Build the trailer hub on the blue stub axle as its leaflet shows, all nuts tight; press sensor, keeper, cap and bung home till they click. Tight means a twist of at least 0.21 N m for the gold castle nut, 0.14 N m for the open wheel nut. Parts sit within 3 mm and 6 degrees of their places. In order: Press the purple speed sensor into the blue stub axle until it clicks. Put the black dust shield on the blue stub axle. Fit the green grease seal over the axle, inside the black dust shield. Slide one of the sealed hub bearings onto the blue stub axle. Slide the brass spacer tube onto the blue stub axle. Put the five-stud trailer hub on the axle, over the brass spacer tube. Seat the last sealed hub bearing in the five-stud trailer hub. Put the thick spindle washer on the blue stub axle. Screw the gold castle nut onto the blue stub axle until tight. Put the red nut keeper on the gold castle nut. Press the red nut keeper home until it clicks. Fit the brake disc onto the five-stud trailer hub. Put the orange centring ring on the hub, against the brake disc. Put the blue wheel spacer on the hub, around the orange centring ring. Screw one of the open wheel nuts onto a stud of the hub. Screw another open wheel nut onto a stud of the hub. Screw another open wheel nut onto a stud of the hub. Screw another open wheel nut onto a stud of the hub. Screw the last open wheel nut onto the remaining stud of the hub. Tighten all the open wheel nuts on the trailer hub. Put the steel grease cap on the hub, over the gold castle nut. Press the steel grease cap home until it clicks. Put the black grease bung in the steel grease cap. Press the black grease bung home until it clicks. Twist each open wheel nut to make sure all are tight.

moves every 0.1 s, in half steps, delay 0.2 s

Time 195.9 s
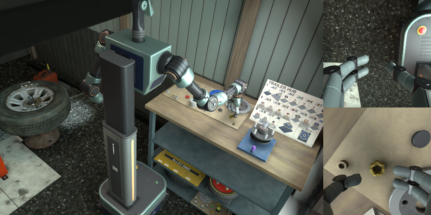C539 R641793603500600500483500599048t500467630i512533632m488532631e581732552 L423865630490599506574512433030t500524645i512477647m488477647e405742588

R500526498t500502499i500498499m500498499
hold
R498500498t500505498i500495498m500495498
Rt500501500i500498500m500499500
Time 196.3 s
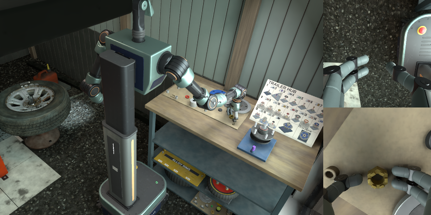C539 R642801603499600500482500598044t500469630i512530631m488530631e581731554 L423865630489599506574512433030t500524645i512477647m488477647e405742588

Rt500504500i500496500m500497500
Rt500504501i500495501m500496501
Rt500504500i500495500
Rt500503500i500495500m500495500
Rt500502500i500495500m500495500
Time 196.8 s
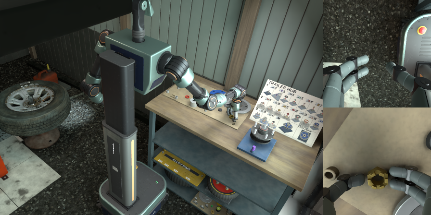C539 R642801603499600500482500598036t500473630i512526631m488526630e581732554 L423865630489599506574512433030t500524645i512477647m488477647e405742588

Rt500502500i500495500m500495500
Rt500503500i500495500m500495500
Rt500499500i500499500m500499500
Rt500501499i500499499m500499499
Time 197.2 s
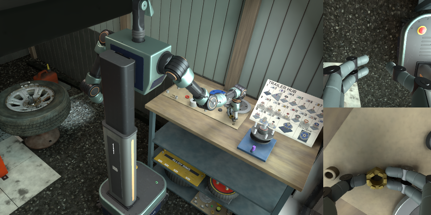C539 R642801603499600500482500598027t500476630i512520631m488521631e581732554 L423865630489599506574512433030t500524645i512477647m488477647e405742588

Rt500503497i500497498m500498498
Rt500505497m500497498
Rt500504498
Rt500505499i500495499m500495499
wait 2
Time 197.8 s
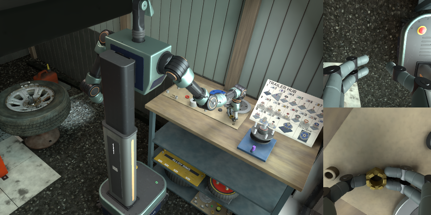C539 R642801603499600500482500598026t500477628i512519630m488520630e581732554 L423865630489599506574512433030t500524645i512477647m488477647e405742588

R501466496
R504434489
R514418472502498500500
R521416455500492500500
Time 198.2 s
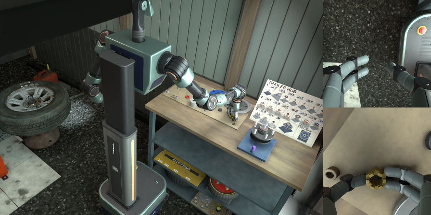C539 R642799603499600500482500598025t500477629i512519631m488519631e581732553 L423865630489599506574512433030t500524645i512477647m488477647e405742588

R526432449500472500500
R526450449500452502500
R530454440500446502500
R537442426500446500500
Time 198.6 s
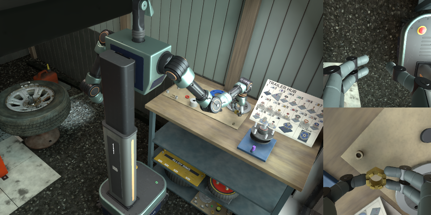C539 R646783596500600501473499596025t500477629i512519631m488519631e585729544 L423865630490599506574512433030t500524645i512477647m488477647e405742588

R541438417500448500500
R541438417500448500500
R543436417500448500500
R541438417500448500500
